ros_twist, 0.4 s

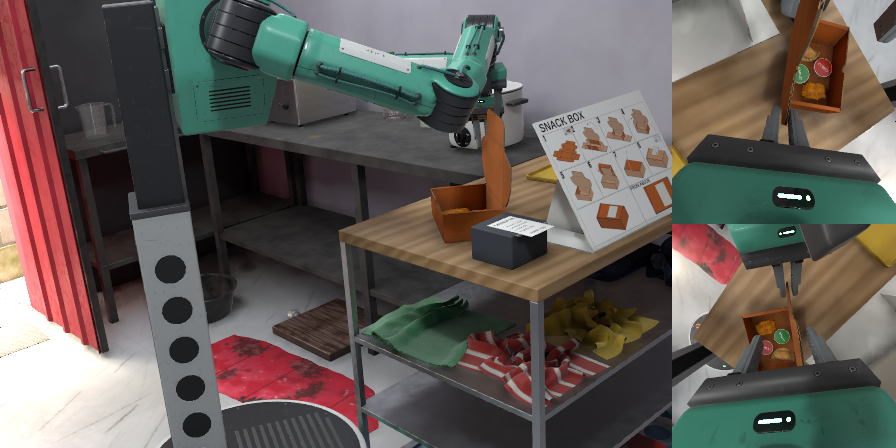R 659 4 253, 7 23 -97, 97 -25 1, 64. L 697 73 162, -17 -53 -83, -97 26 4, 13. Base. Camera -141 -1699 629, 23 92 -32, 96 -27 -10

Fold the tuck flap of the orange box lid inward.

right_twist: {linear: {x: -0.025, y: 0.006, z: -0.001}, angular: {x: 0.00, y: 0.00, z: 0.00}}
right_gripper: {position: 0.064}
left_twist: {linear: {x: 0.000, y: 0.000, z: 0.000}, angular: {x: 0.00, y: 0.00, z: 0.00}}
left_gripper: {position: 0.000}
cmd_vel: {linear: {x: 0.000, y: 0.000}, angular: {z: 0.000}}
